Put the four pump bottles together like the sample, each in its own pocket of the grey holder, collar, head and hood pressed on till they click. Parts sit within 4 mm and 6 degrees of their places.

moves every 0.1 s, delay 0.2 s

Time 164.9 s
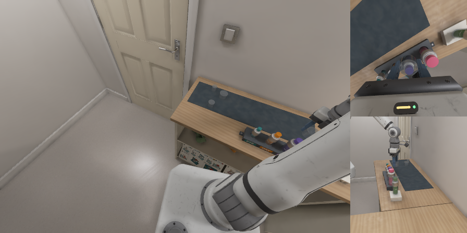C556 R645640318501600500558500418044e584527280

R491511494
R497513499500501501500
R499509500
hold
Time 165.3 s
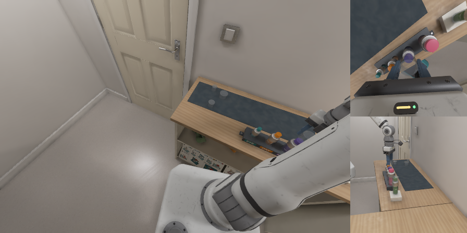C556 R638641313500600500553499415044e577523276

hold
hold
R501508500499500501500
R501516500498500502500
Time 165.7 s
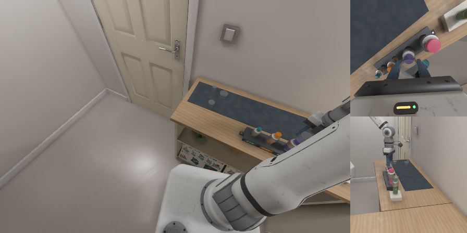C556 R638642313500600500552500415044e578523277

R502519501497500505500
R502516501496500507500
R501511501
R500506500
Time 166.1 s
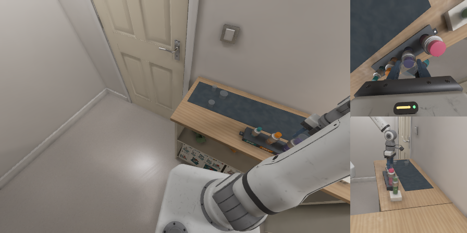C556 R638648314494600496552500415044e583526279

R498502499
R497501498
R499502499501500498500
R499502500503500496500
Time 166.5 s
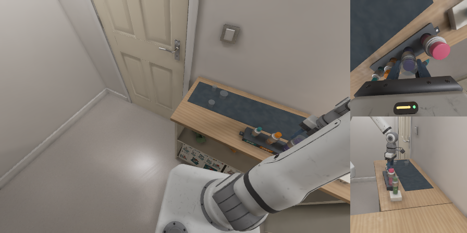C556 R638651313492600495552500415044e586528282

R499502500504500494500
R500502500503500494500
R500502500502500497500
hold
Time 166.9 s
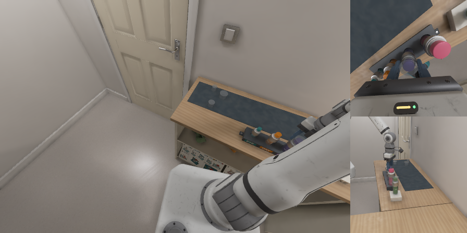C556 R638651313498600499552500415044e584527280

R500501500500500500500
R500501500
hold
hold
